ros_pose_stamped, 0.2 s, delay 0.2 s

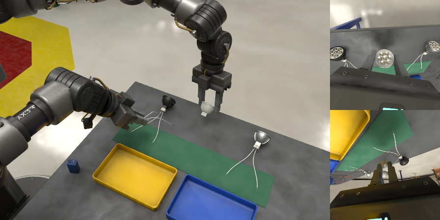R 510 284 88, 39 54 -74, -84 54 -5, 16. L 658 448 68, 12 -18 -98, 96 -24 16, 49. Camera 837 -205 751, -31 61 -73, 89 46 1
right_pose: {position: {x: 0.5100, y: 0.2842, z: 0.0879}, orientation: {x: -0.457, y: 0.814, z: 0.149, w: 0.325}}
right_gripper: {position: 0.0160}
left_pose: {position: {x: 0.6583, y: 0.4478, z: 0.0677}, orientation: {x: 0.788, y: 0.605, z: -0.008, w: 0.110}}
left_gripper: {position: 0.0487}

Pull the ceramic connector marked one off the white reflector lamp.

right_pose: {position: {x: 0.5010, y: 0.2698, z: 0.0317}, orientation: {x: -0.454, y: 0.816, z: 0.150, w: 0.325}}
right_gripper: {position: 0.0000}
left_pose: {position: {x: 0.6588, y: 0.4470, z: 0.0329}, orientation: {x: 0.788, y: 0.605, z: -0.006, w: 0.110}}
left_gripper: {position: 0.0420}
